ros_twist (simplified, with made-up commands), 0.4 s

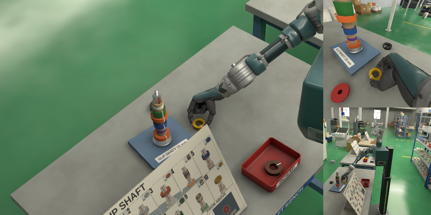R 484 -90 18, -1 50 -86, 100 0 -1, 23, tips 15 20 124, 16 73 125, 7 44 64, -10 41 57, -21 41 52. Base. Camera -86 976 1396, 38 -57 -73, -87 -48 -8

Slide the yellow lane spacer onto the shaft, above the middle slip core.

twist: {linear: {x: 0.016, y: 0.011, z: 0.137}, angular: {x: 0.00, y: 0.00, z: 0.02}}
gripper: {position: 0.008}
thumb: {thumb_x: 0.000, thumb_y: 0.000, thumb_z: 0.000}
index: {index_x: 0.000, index_y: 0.000, index_z: 0.000}
middle: {middle_x: 0.000, middle_y: 0.003, middle_z: -0.004}
ring: {ring_x: -0.001, ring_y: 0.003, ring_z: -0.002}
little: {little_x: 0.000, little_y: 0.000, little_z: 0.000}
cmd_vel: {linear: {x: 0.000, y: 0.000}, angular: {z: 0.000}}
